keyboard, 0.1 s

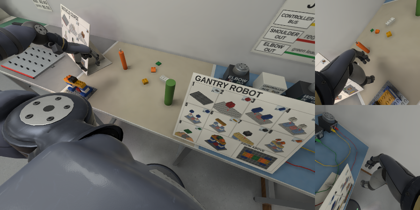R 468 230 121, 0 100 -2, 90 -1 -43, 46, tips 15 16 124, 23 77 125, 6 77 126, -10 40 66, -22 39 60. L -346 408 515, 1 100 2, -72 2 -70, 50, tips 15 -14 124, 24 -79 125, 6 -79 125, -10 -40 66, -21 -39 60. Base. Head 37 56. Camera 557, 0 83 55, 100 0 0

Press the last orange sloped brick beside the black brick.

L> d23 f7 w11 e3
